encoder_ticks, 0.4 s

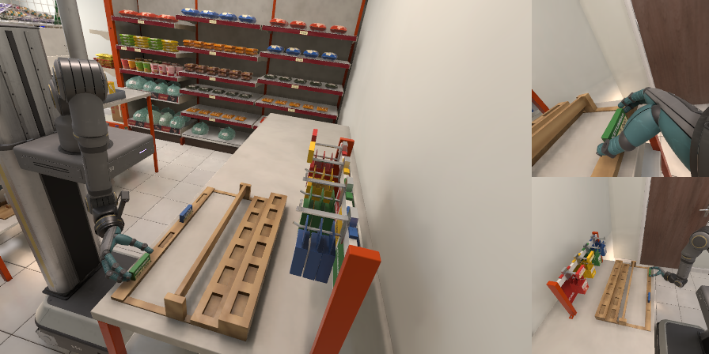R joints 37 63 -3 123 0 -79 80, 426 -269 813, 93 0 -37, 0 -100 0, 68, tips 13 -1 105, 18 79 106, 4 79 105. Torso joints 575. Base. Camera 767 -629 1313, -15 86 -48, 97 23 11
2468,2768,2009,3447,2043,1150,2955,68,13,-1,105,18,79,106,4,79,105,575,0,0,2048

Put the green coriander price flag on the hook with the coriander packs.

2468,2782,2011,3435,2045,1148,2954,55,13,6,105,18,74,106,4,72,105,575,0,0,2048
